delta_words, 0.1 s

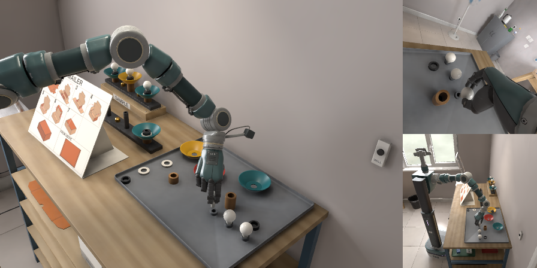R 61 713 836, 0 100 0, -11 0 -99, 28, tips 15 25 124, 24 67 125, 6 68 125, -10 40 60, -21 39 54. Base. Camera 787, 2 52 86, 100 -3 0

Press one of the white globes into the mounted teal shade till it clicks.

R left 19 up 30 away 25 ccw 3 close 15t501522494i498489497m500489496r500501497l500501498 B500500500
